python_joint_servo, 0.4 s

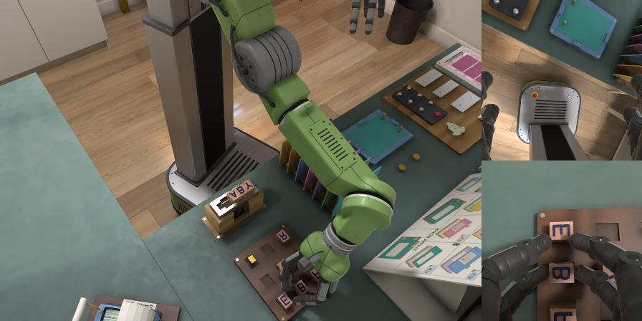R joints 17 36 -1 37 -5 -89 -143, 530 -466 41, -14 -48 -87, -95 31 -2, 16, tips 18 -17 146, 18 15 147, -18 20 147, -18 -21 147. L joints 5 -48 51 120 143 136 -132, 347 161 257, 28 -21 -94, 10 -97 24, 126, tips 18 74 147, 18 -74 147, -18 -74 147, -18 74 147. Torso joints 831. Base. Camera 559 -724 805, -33 49 -81, 82 57 1
right.servo_j([0.297, 0.629, -0.011, 0.653, -0.083, -1.557, -2.504])
right.gripper.move(0.016)
right.move_thumb(0.018, -0.017, 0.146)
right.move_index(0.018, 0.015, 0.147)
right.move_middle(-0.018, 0.020, 0.147)
right.move_ring(-0.018, -0.021, 0.147)
left.servo_j([0.080, -0.840, 0.895, 2.086, 2.494, 2.370, -2.305])
left.gripper.move(0.126)
left.move_thumb(0.018, 0.074, 0.147)
left.move_index(0.018, -0.074, 0.147)
left.move_middle(-0.018, -0.074, 0.147)
left.move_ring(-0.018, 0.074, 0.147)
torso.move(0.831)
base.move(0.000, 0.000, 0.000)

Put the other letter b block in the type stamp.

right.servo_j([0.298, 0.627, -0.010, 0.656, -0.083, -1.558, -2.505])
right.gripper.move(0.001)
right.move_thumb(0.018, -0.008, 0.147)
right.move_index(0.018, 0.007, 0.147)
